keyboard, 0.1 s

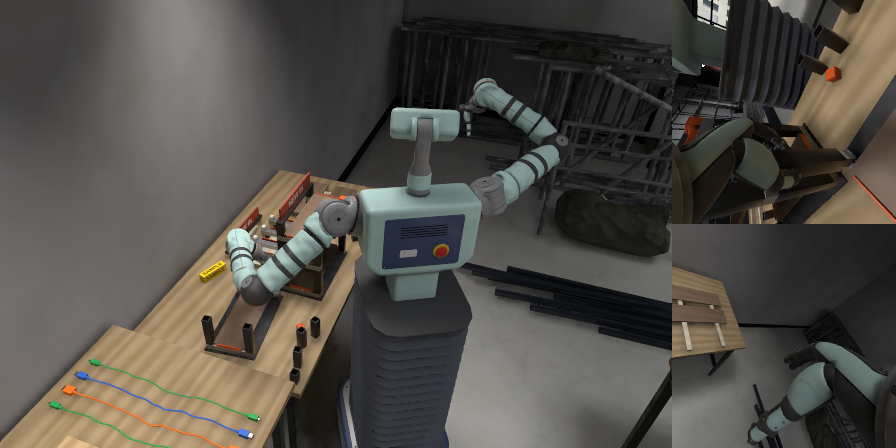R 481 787 1692, 0 100 -1, -15 0 99, 81, tips 13 -10 103, 18 89 104, 3 90 105. L -207 1188 1351, 9 89 44, -98 -1 22, 20, tips 13 -24 104, 17 -56 105, 3 -57 105. Base. Camera 1336, 1 59 81, 100 -1 0

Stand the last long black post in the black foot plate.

L> f2 x15
